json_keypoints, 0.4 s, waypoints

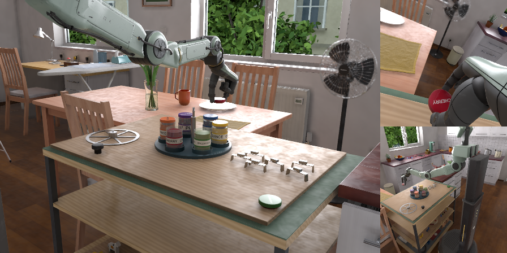R 916 137 146, 3 20 -98, 99 -15 0, 32, tips 20 20 148, 20 90 150, 8 54 76, -13 51 68. Base. Camera -305 -811 457, 71 65 -27, 67 -74 1
{"arm": {"points": [912.8, 112.4, 263.0, 890.5, 140.9, 145.6, 942.3, 133.1, 145.5], "thumb": [19.6, 20.5, 148.4], "index": [19.9, 89.5, 149.8], "middle": [8.1, 54.3, 75.7], "ring": [-13.4, 51.4, 68.1]}, "base": [0.0, 0.0, 0.000]}

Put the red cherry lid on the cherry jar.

{"arm": {"points": [912.5, 112.6, 329.4, 897.9, 139.9, 212.0, 934.2, 134.4, 211.9], "thumb": [21.3, 40.1, 145.5], "index": [22.4, 69.8, 145.9], "middle": [8.1, 54.4, 75.7], "ring": [-13.4, 51.5, 68.1]}, "base": [0.1, 0.0, 0.000]}
